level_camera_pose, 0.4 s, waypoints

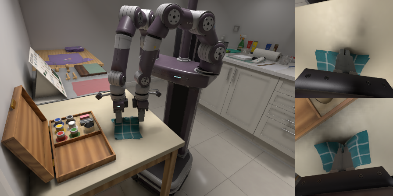R -117 481 660, 0 100 0, -21 0 98, 4. L -5 483 680, 1 100 0, 21 0 -98, 2. Base. Camera 532, 3 47 88, 100 -6 0
R471620415500600500479500598004 L499621420501600500521500402002 B500500500

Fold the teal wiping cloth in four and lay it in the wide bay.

R471618415500600500479500598002 L499618420501600500521500402003
